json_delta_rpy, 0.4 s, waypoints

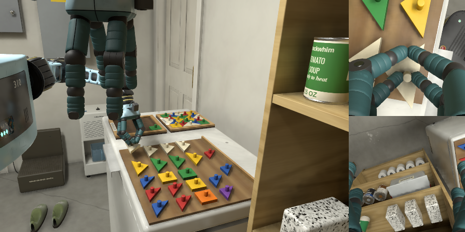R 406 -267 399, 0 0 -100, 0 100 0, 112, tips 19 -66 131, 19 66 131, -19 66 131, -19 -66 131. L 358 304 74, 21 -37 -90, -86 -50 0, 0, tips 19 7 130, 19 -6 130, -19 -11 131, -19 13 131. Base. Camera 474 -575 473, 4 95 -32, 100 -3 2

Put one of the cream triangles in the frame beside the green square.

{"right": {"position": {"x": 0.2, "y": 0.0, "z": -0.1}, "rotation": {"roll": 0.0, "pitch": -0.1, "yaw": 0.0}}, "left": {"position": {"x": 1.5, "y": 5.5, "z": 11.3}, "rotation": {"roll": 0.0, "pitch": 0.1, "yaw": 2.5}, "thumb": {"thumb_x": 0.0, "thumb_y": -1.5, "thumb_z": -0.4}, "index": {"index_x": 0.0, "index_y": 4.3, "index_z": -1.6}, "middle": {"middle_x": 0.0, "middle_y": 7.5, "middle_z": -2.6}, "ring": {"ring_x": 0.0, "ring_y": -7.6, "ring_z": -2.7}}, "base": {"forward": -0.1, "left": 0.2, "turn_left": 0.0}}
